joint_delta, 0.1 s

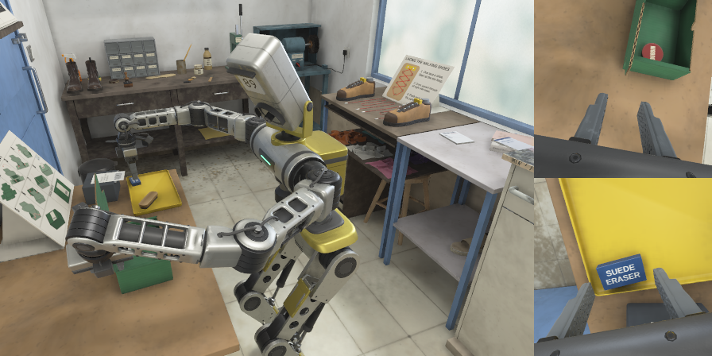R joints 93 65 -94 64 -89 90 -5, 483 -506 882, 0 0 -100, -8 100 0, 70. L joints 93 35 -70 52 -71 97 -68, 575 216 1011, 0 -53 -85, -100 0 0, 36. Torso joints 332. Base. Camera 488 925 1563, -33 -81 -48, -92 39 -1

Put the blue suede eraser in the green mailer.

R497500500500500497500500
